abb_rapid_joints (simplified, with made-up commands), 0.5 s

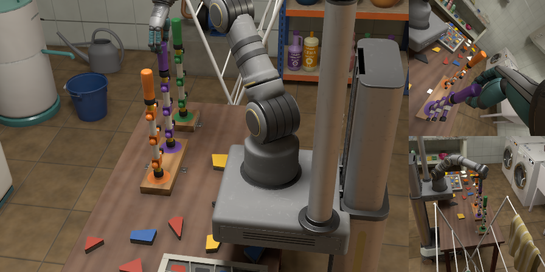R joints 53 36 4 56 29 108 -121, 391 -275 372, 1 -1 -100, 24 97 -1, 26, tips 13 20 105, 20 58 106, 6 59 106. Torso joints 588. Base. Camera -20 1079 1069, 18 -79 -58, -98 -19 -4
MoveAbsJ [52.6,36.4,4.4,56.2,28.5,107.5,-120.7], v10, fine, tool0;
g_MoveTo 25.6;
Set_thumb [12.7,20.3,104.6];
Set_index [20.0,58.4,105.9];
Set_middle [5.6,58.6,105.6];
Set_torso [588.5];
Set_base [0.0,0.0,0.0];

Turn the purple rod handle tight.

MoveAbsJ [53.7,25.1,1.1,73.3,35.2,90.6,-105.4], v150, fine, tool0;
g_MoveTo 6.2;
Set_thumb [17.5,59.0,85.7];
Set_index [17.2,36.2,97.9];
Set_middle [4.5,38.9,96.6];
Set_base [0.0,-0.2,0.0];
